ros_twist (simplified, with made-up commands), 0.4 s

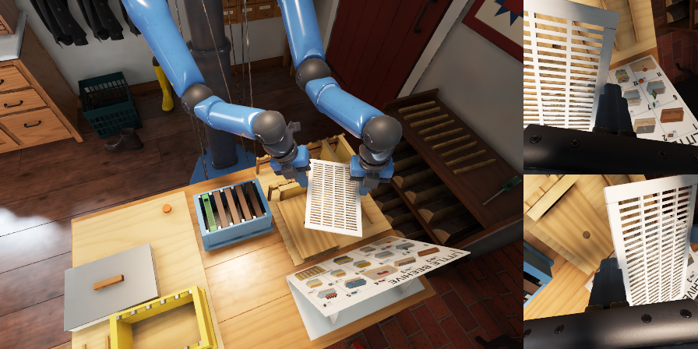R 614 78 287, 26 42 -87, 44 75 49, 0. L 698 221 294, 9 15 -98, 50 85 17, 0. Base. Camera 937 -199 921, -51 23 -83, 36 93 4

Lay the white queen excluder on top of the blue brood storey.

right_twist: {linear: {x: -0.114, y: -0.108, z: -0.071}, angular: {x: -0.01, y: 0.01, z: -0.64}}
right_gripper: {position: 0.000}
left_twist: {linear: {x: -0.033, y: -0.174, z: -0.074}, angular: {x: 0.01, y: 0.01, z: -0.64}}
left_gripper: {position: 0.000}
cmd_vel: {linear: {x: 0.000, y: 0.000}, angular: {z: 0.000}}
